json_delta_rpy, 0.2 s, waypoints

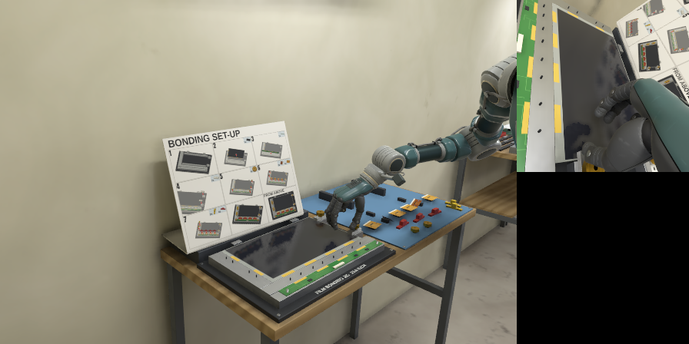R 392 -296 62, 13 3 -99, 98 16 13, 36, tips 20 23 124, 24 74 126, 7 74 125, -10 41 66, -21 39 60. Base. Camera 694 796 565, -5 -95 -30, -100 5 1

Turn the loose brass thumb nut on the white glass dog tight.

{"arm": {"position": {"x": -0.4, "y": -15.3, "z": -0.7}, "rotation": {"roll": -0.2, "pitch": 0.0, "yaw": 0.2}, "grip": 0.37, "thumb": {"thumb_x": -8.6, "thumb_y": 0.9, "thumb_z": 0.0}, "index": {"index_x": -0.1, "index_y": -0.4, "index_z": 0.0}, "middle": {"middle_x": 0.0, "middle_y": 0.1, "middle_z": 0.0}, "ring": {"ring_x": 0.0, "ring_y": 0.1, "ring_z": 0.0}, "little": {"little_x": 0.2, "little_y": -0.1, "little_z": 0.1}}}
